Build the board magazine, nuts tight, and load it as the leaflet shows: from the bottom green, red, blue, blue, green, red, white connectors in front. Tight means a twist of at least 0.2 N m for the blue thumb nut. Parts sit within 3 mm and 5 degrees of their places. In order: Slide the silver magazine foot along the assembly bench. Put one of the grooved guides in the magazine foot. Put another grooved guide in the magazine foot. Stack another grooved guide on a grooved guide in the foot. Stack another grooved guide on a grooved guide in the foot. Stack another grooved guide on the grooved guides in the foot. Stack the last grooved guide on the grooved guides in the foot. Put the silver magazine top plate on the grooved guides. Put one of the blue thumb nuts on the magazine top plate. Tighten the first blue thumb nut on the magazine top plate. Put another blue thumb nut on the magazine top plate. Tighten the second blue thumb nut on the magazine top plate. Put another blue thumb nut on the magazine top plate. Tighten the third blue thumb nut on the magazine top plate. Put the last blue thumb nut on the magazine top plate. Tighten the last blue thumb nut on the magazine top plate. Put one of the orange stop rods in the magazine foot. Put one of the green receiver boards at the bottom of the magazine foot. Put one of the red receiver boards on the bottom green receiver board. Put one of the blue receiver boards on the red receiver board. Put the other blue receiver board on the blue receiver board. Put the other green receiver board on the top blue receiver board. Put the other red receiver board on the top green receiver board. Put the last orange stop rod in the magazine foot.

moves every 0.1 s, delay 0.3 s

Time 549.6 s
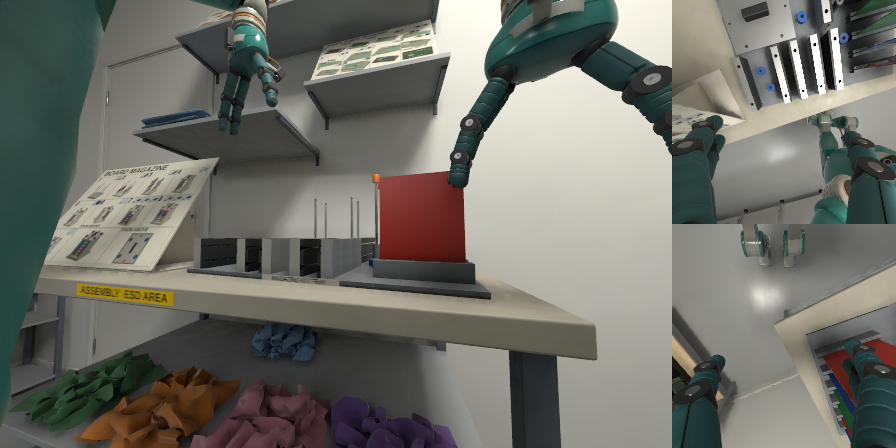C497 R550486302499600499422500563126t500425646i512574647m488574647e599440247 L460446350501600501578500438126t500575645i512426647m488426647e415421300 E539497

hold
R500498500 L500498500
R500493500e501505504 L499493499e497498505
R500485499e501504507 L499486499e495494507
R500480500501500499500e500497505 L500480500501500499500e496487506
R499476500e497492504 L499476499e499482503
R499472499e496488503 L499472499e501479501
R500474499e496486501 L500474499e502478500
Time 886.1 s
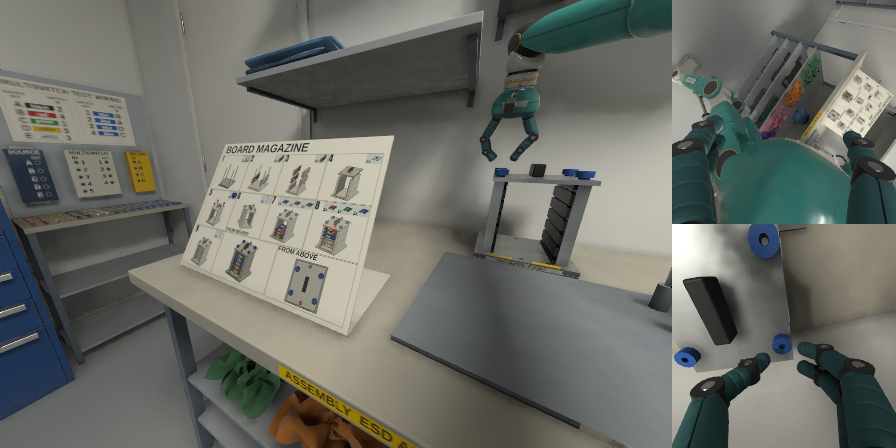C516 R608498402508599515423497564025t500478645i512521646m488520646e601460322 L442538158520558579474425561126t500575645i512426647m488426647e503507091 E454516

R474510474488512514500
R475511477489512516500
R473510481489511517500e509505493
R472508484490511517500e508508497
R471507488491512518500e509509496
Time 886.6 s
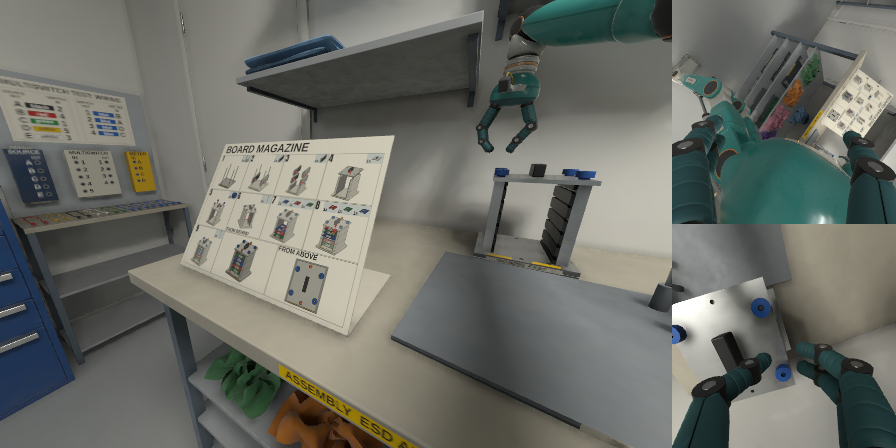C516 R597497392489599498436495576027t500477645i512521647m488521646e603460321 L442538157520558579474425561126t500575645i512426647m488426647e503507091 E454516

R470505492491512518500e507512496
R468502497492511518500e503514500
R465500501494511518500
R463500504495511517500
R463499505495510516500
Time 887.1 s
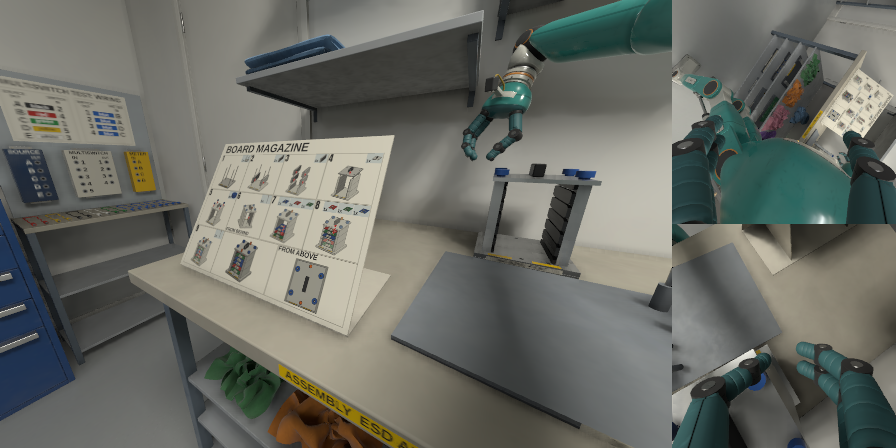C516 R580501384456589487457492590027t500477645i512521647m488522646e607465319 L442538158520558579475425561126t500575645i512426647m488426647e503507091 E454516

R471503507497508514500
R482507508498506510500
R491506505499503506500
R497502502500501502500
hold
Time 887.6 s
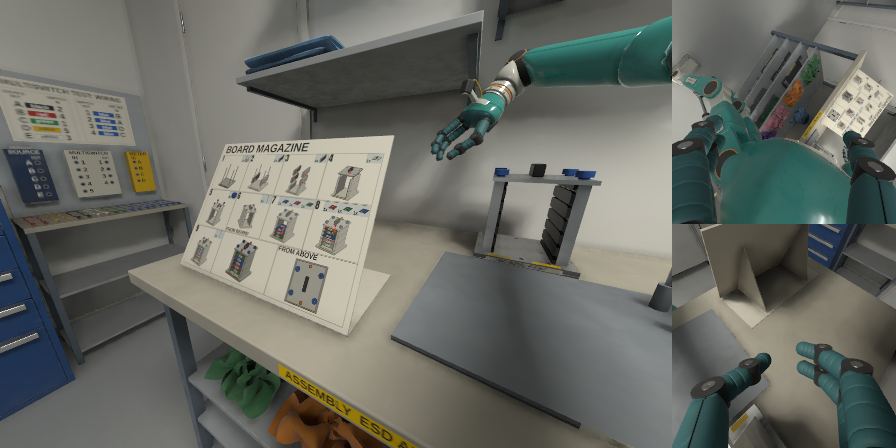C516 R562501387431572490477491597027t500477645i512521647m488522646e607475320 L442538157520558579474425561126t500575645i512426647m488426647e503507091 E454516

hold
B501501498
B503503492
B507506483
R499500500 B511509472
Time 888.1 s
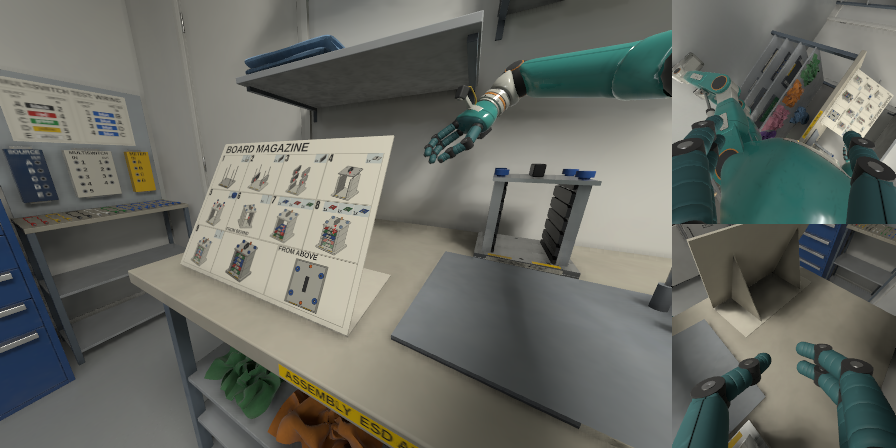C516 R560502388429569491479491597027t500477645i512521647m488522646e607475320 L442538157520558579474425561126t500575645i512426647m488426647e502507091 E454516

B515512463
B518514455
B521517447
B524519439
B527521433
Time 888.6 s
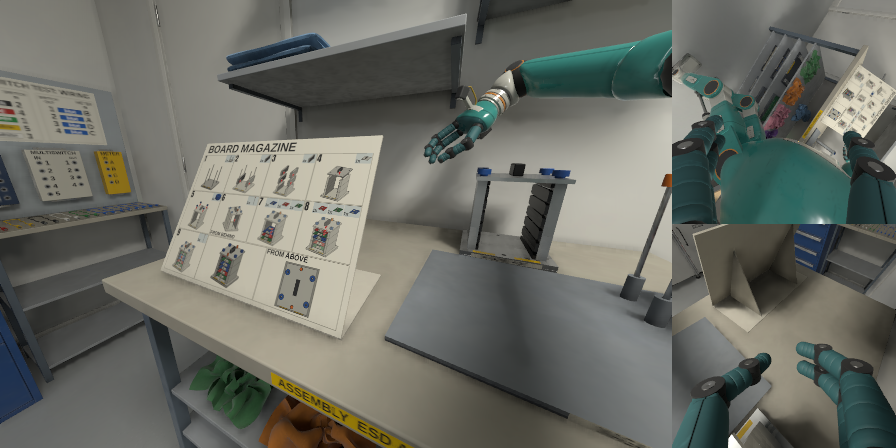C516 R560502388429569491479491597027t500477645i512521647m488522646e607475320 L442538158520558579474425561126t500575645i512426647m488426647e503507091 E454516

B529522428
B531523425
B531523423
B532524422
B532524421
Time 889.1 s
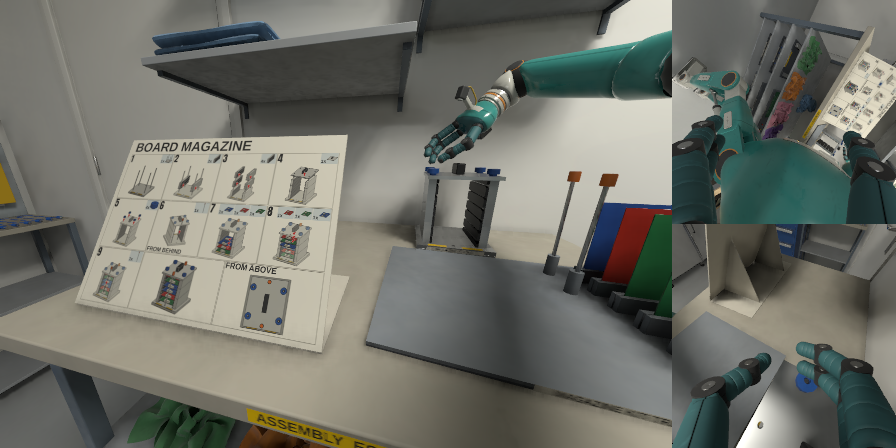C516 R560502388429569491479491597027t500477645i512521647m488522646e608476318 L442538158520558579474425561126t500575645i512426647m488426647e497507092 E454516

B531523424
B530522426
B528522429
B526521434
B524519440
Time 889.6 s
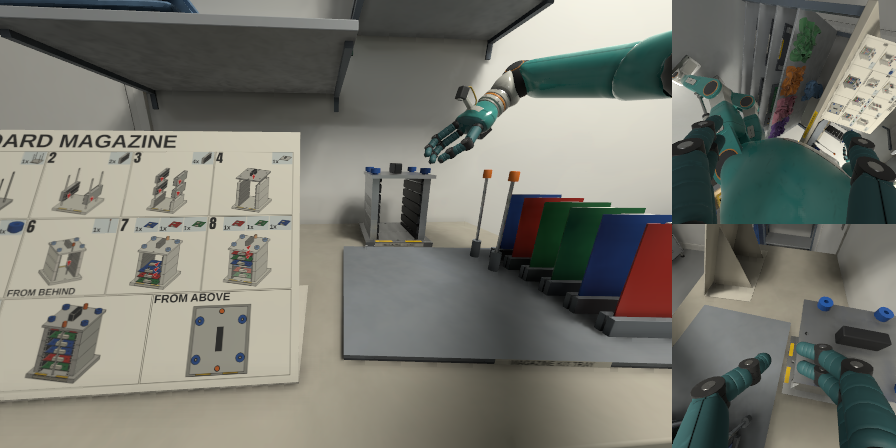C516 R560502388429569491479491597027t500477645i512521647m488522646e609476318 L442538158520558579474425561126t500575645i512426647m488426647e497507092 E454516

B521516447
B518514455
B514511464
B511509473
B507506483
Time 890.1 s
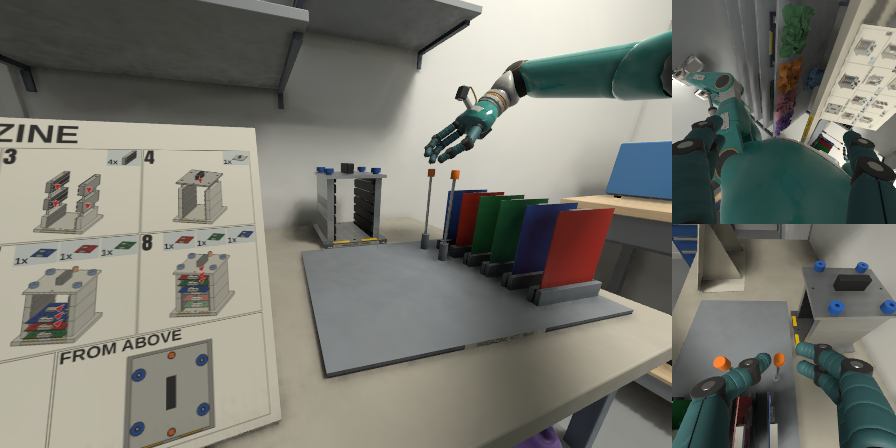C516 R560502388429569491479491597027t500477645i512521647m488522646e608475320 L442538158520558579474425562126t500575645i512426647m488426647e503507091 E454516

B503503492
hold
hold
hold
hold
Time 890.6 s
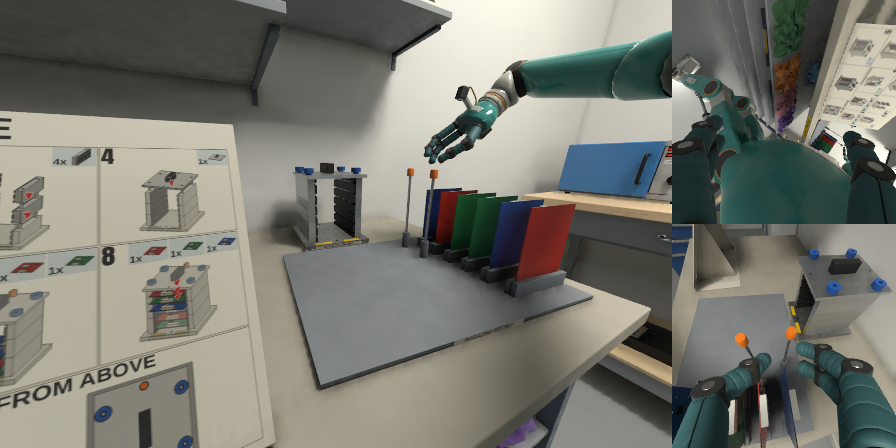C516 R560502388429569491479491597027t500477645i512521647m488522646e608475320 L442538158520558579474425562126t500575645i512426647m488426647e503507091 E454516

R499500501497504505500
R499501503494508510500
R498504502492509513500
R495505500493509514500
R490507499495507511500
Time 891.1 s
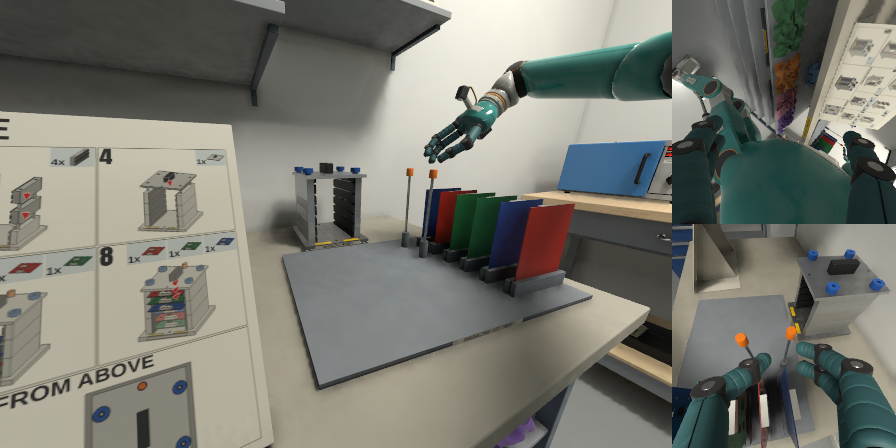C516 R560502388425565492483493598027t500477645i512521647m488522646e608478320 L442538158520558579474425561126t500575645i512426647m488426647e503507091 E454516

R487508499497504506500
R490505500
hold
hold
hold
